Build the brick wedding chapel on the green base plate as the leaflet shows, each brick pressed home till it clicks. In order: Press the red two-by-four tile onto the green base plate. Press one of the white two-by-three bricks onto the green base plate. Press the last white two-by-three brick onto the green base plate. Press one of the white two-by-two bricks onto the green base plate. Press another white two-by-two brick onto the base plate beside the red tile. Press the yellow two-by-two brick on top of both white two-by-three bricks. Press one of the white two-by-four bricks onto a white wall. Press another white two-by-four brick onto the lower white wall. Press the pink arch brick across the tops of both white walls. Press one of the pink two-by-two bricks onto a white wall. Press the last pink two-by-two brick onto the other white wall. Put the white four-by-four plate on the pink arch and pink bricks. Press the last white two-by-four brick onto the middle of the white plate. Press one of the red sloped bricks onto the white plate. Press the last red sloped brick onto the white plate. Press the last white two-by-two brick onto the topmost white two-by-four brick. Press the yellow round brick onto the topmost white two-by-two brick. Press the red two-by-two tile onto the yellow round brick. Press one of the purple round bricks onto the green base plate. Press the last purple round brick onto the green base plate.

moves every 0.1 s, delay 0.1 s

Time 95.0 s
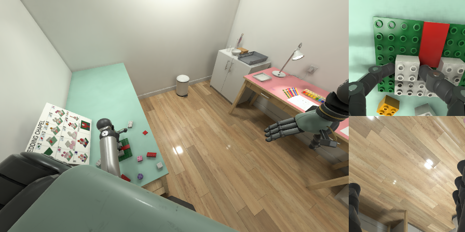C549 R609601305500600500407500536126t500425645i523574647m500574647r477574647e624508234 L398693351499600499545500411029t500525644i523400631m500477647r477404635e435640269 E520549

Lt500505500
Lm500497499
Lt500501500i500499500m500497500r500498498
Li500499499r500496496
hold
L500495499i500498498m500499500r500493494
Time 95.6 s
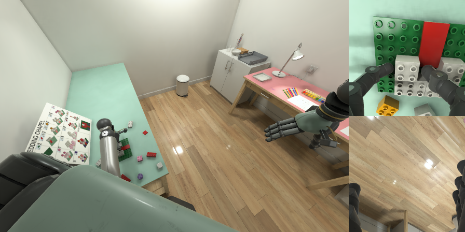C549 R609601305500600500407500536126t500425645i523574647m500574647r477574647e624508234 L398693351499600499545500411038t500529644i523399631m500473646r477404635e435640269 E520549

L500487499t500500501m500499500
L500483499r500493494
L499485498500500499500r500497497
L499489498i500497497
hold
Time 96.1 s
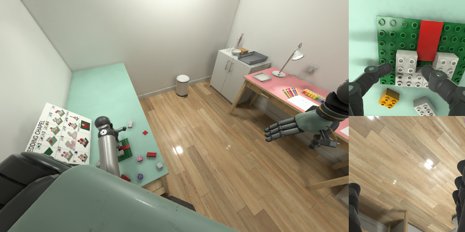C549 R609601305500600500407500536126t500425645i523574647m500574647r477574647e624508234 L398688351500600500545500411039t500529645i523399631m500472646r477398630e435640269 E520549

hold
hold
Lt500496500i500498498m500503500
Lt500494500m500505500
hold
Lt500494500m500505500
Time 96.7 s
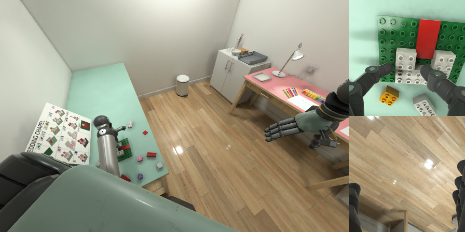C549 R609601305500600500407500536126t500425645i523574647m500574647r477574647e624508234 L399686350500600499545499411034t500527645i523400631m500475646r477398629e435640269 E520549

Lt500494500m500505500
Lt500494500m500505500
Lt500494500m500505500
Lt500494500m500505500
Lt500494500m500505500
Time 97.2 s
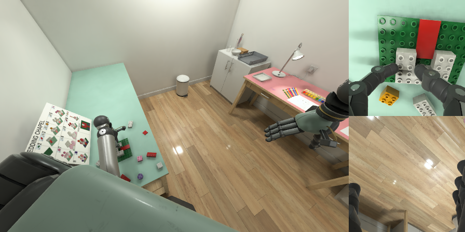C549 R609601305500600500407500536126t500425645i523574647m500574647r477574647e624508234 L398686350500600499545499411019t500519645i523400632m500482646r477398629e435640269 E520549

Lt500494500m500505500
Lt500494500m500505500
Lt500494500m500505500
Lt500494500m500505500
Lt500495500m500505500
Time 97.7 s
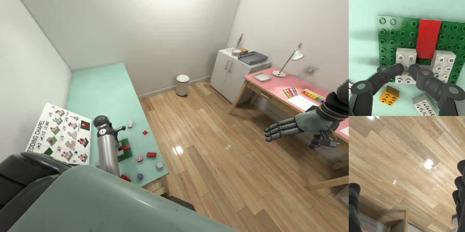C549 R609601305500600500407500536126t500425645i523574647m500574647r477574647e624508234 L398686350500600499545499411004t500511645i523400632m500489647r477398629e435640269 E520549

L500502499m500505500
L500507500501500500500t500498499m500502499
L500511500t500493497i500499499m500509496r500502502
L501512499t500495498i500501501m500506497r500506505
L501512499500500499500t500494498i500502501m500509497
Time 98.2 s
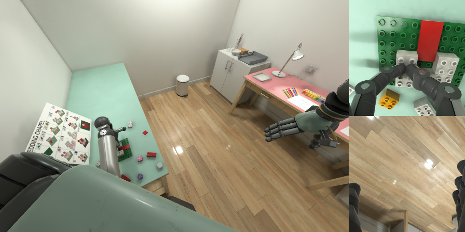C549 R609601305500600500407500536126t500425645i523574647m500574647r477574647e624508234 L398689351500600500545500411000t500507645i523400632m500492647r477398629e435640269 E520549

L501514499t500490495i500503502m500515493r500506505
L502515499t500488494i500505504m500520490r500506505
Li500507505r500507505
L501511500r500507505
L500507500i500506504r500506504
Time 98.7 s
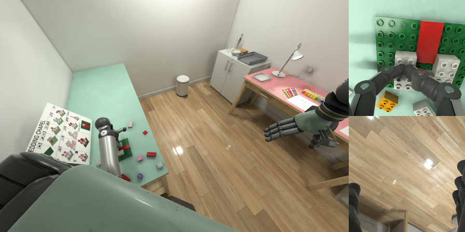C548 R609602306500600501407500536126t500425645i523574647m500574647r477574647e623508236 L398690352500600501545500411000t500504643i523406636m500493646r477407637e435640271 E520549

L499502500500500500500i500507504r500506504
L499497500i500507504
L499490500
L499480499i500505503
L499480498i500504502
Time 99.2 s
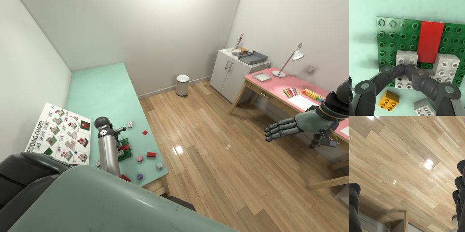C549 R609601305500600500407500536126t500425645i523574647m500574647r477574647e624508234 L399688351501600500545500411000t500505644i523416642m500493646r477415642e436640269 E520549

L500489499
hold
Li500502501
hold
L497499499500501500500t500493496i500499499m500515493r500498499
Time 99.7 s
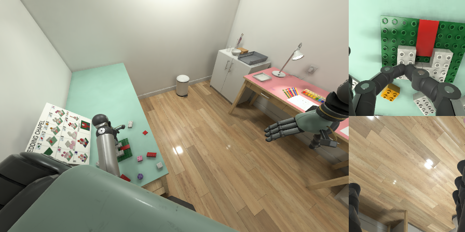C549 R609601305500600500407500536126t500425645i523574647m500574647r477574647e624508234 L398683351501600500545500411000t500505644i523420644m500493646r477415642e435640270 E520549

L493498497500504500500t500510500i500489494m500497498r500492494
L490498497500506500500t500529501i500486492m500476501r500488491
L487498497500507500500t500533501i500486492m500469501
L485498497500508500500i500487491r500488491
L485499496500509500500i500490492
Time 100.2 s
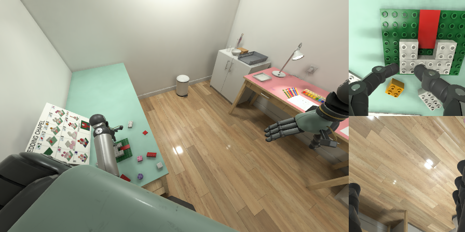C549 R609601305500600500407500536126t500425645i523574647m500574647r477574647e624508234 L394683350500600500538500407031t500524645i523408638m500476647r477405635e434639271 E520549

L485500496500509501500
L485501496500508501500i500496496
L485502496500509500500
L485503496500509500500t500499500i500496496m500501500
L485503497500508500500t500499500i500498498
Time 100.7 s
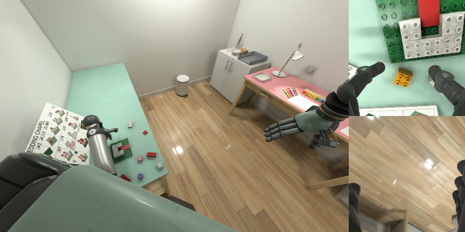C549 R609601305500600500407500536126t500425645i523574647m500574647r477574647e624508234 L386683349500600500522500402059t500539645i523401632m500462647r477398630e433639273 E520549

L485503497500508500500
L486504497500509500500
L486505496500509500500
L486506496500509500500i500497498
L487506497501508500500i500495496
